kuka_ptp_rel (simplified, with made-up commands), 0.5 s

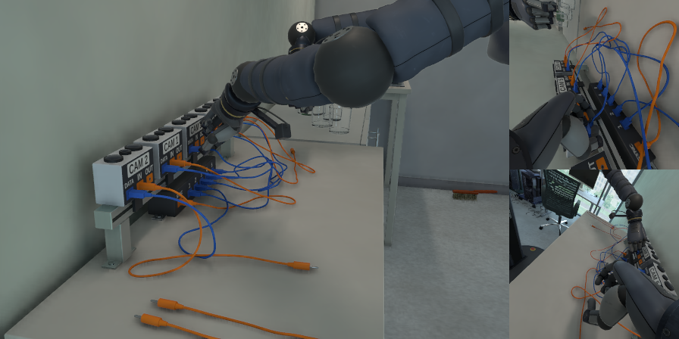R joints 56 54 -67 76 113 -77 -73, 496 -285 141, -18 3 -98, 4 100 2, 16, tips 18 25 107, 17 69 107, 7 44 74, -10 40 66, -21 39 59. L joints 57 24 -79 78 44 -33 -39, 654 29 108, 67 12 -73, -7 99 11, 5, tips 18 -32 106, 18 -62 108, 7 -43 73, -10 -40 66, -21 -40 59. Torso joints 815. Base. Camera 276 953 397, 26 -91 -31, -96 -28 1

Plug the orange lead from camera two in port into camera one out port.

R: PTP_REL {A1 0.00, A2 0.02, A3 0.00, A4 0.07, A5 -0.01, A6 0.02, A7 0.04}
L: PTP_REL {A1 -0.25, A2 2.00, A3 1.23, A4 6.04, A5 -2.63, A6 -3.73, A7 3.24}
L: GRIP(5.6)
